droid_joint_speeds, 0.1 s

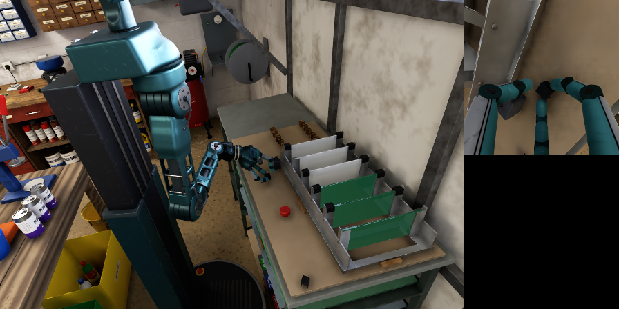R joints -73 -16 119 -69 -71 -110, 329 218 42, 57 7 -82, -81 -10 -57, 32, tips 0 -25 153, 21 12 153, -21 12 152. Torso joints 708. Base. Camera 307 -666 766, -10 82 -57, 99 3 -14

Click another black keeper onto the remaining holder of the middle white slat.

[0.00, -0.01, -0.04, -0.02, 0.02, 0.05, 0.87, 0.000, 0.015, 0.000, -0.013, -0.007, 0.000, 0.036, -0.021, 0.000, 0.000, 0.000, 0.000, 0.00]
